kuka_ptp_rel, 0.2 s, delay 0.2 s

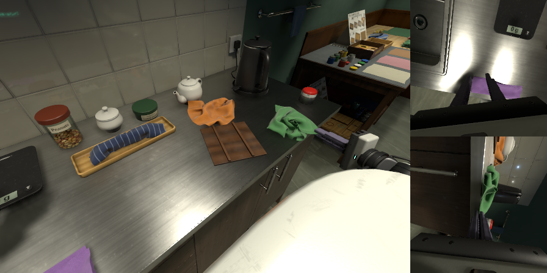R joints 109 143 -132 94 19 23 -46, 260 -706 915, 92 -34 -21, 20 -7 98, 2. L joints 110 56 -98 100 103 -97 -116, 456 294 1053, -1 0 -100, 34 -94 -1, 42. Torso joints 384. Base. Head -40 42. Camera 134 -54 1360, 57 -48 -67, -64 -77 0

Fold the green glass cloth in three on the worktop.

R: PTP_REL {A1 -6.64, A2 -1.78, A3 3.89, A4 2.59, A5 0.71, A6 -1.64, A7 3.15}
R: GRIP(4.0)
